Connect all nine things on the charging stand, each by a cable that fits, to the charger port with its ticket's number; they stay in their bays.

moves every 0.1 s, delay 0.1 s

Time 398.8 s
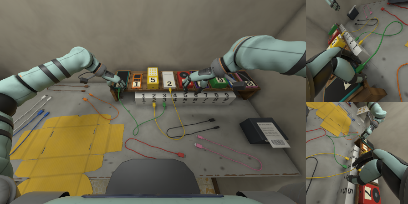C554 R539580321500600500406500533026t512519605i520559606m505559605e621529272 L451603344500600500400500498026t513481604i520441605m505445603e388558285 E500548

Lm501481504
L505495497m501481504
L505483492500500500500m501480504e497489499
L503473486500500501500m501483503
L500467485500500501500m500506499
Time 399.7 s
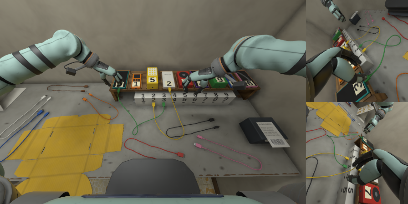C554 R539580321500600500406500533026t512519605i520559606m505559605e621529273 L452583337499600500400499498029t513481604i520441605m505439606e384545283 E500548

L501492499500501500500
L500498499
hold
hold
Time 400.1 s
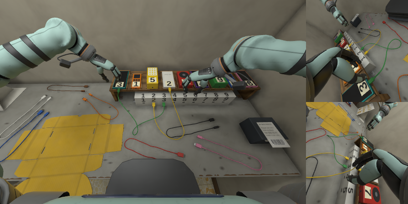C554 R539580321500600500406500533026t512519605i520559606m505559605e621529272 L452580337499600500400499499028t513481604i520441605m505440605e384545283 E500548

hold
B499500497
L500499499 B496500488
B492500476
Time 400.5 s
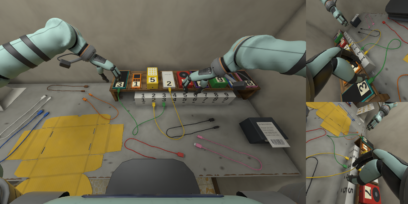C554 R539580320500600500406500533026t512519605i520559606m505559605e621529272 L452580337499600500400499499028t513481604i520441605m505440605e384545283 E500548

B488501465
B485502454
B482502444
B479502437
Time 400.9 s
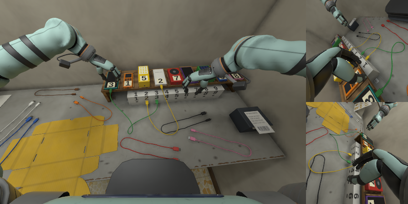C554 R539580320500600500406500533026t512519605i520559606m505559605e622529268 L452580337499600500400499499028t513481604i520441605m505440605e385544284 E500548

B477502432
B476502427
B476503425
B475503425
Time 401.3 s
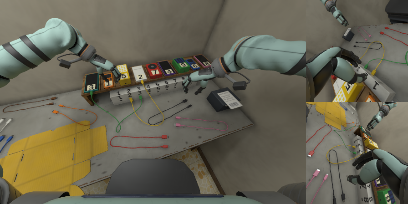C554 R539580320500600500406500533026t512519605i520559606m505559605e621529272 L452580337499600500400499499028t513481604i520441605m505440605e384545283 E500548

B476502428
B478502433
B480502440
B483502448
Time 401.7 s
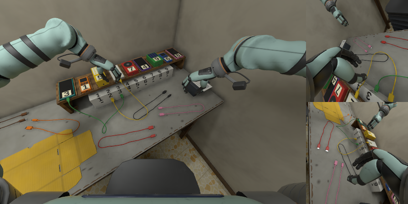C554 R539580321500600501406500533026t512519605i520559606m505559605e620529273 L452580337499600500400499499028t513481604i520441605m505440605e384545283 E500548

B486501459
B490501470
B494501481
hold
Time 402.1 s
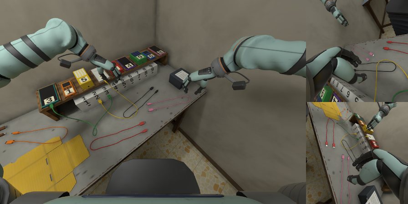C554 R539580321500600501406500533026t512519605i520559606m505559605e620529273 L452580337499600500400499499028t513481604i520441605m505440605e384545284 E500548

hold
hold
hold
hold
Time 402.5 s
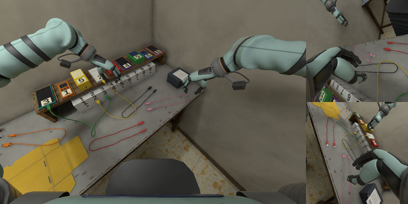C554 R539580321500600500406500533026t512519605i520559606m505559605e621529272 L452580337499600500400499499028t513481604i520441605m505440605e384545283 E500548

L501498497500501500500t500501501i500499501m500499500
R500500499500501500500 L505502494500505500500
R499501500500503500500 L509506491500509499500t500501500i500499500
R499502501500505500500 L513509488500513499500
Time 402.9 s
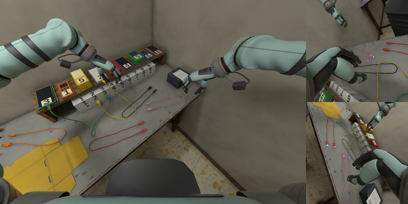C554 R539580321500600500406500533026t512519605i520559606m505559605e621529273 L453581336499600500400499503030t513482605i520440606m505439605e385545284 E500548

R499503501500505500500 L516511486500517500500
R499503500500505500500 L518511484500518500500
R499503500500506500500 L518511483500518500500
R499502500500506500500 L517512484500518500500
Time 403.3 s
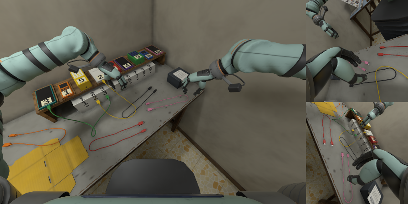C554 R539582321500600500409500541026t512519605i520559606m505559605e621529273 L459586330500600500403500526030t513482604i520439605m505439606e388549287 E500548

R499503500500506500500 L517512484500518500500
R499503501501506500500 L518512484500518500500
R499503501501506500500 L518512484500518500500
R499503501500505500500 L517511484500518500500
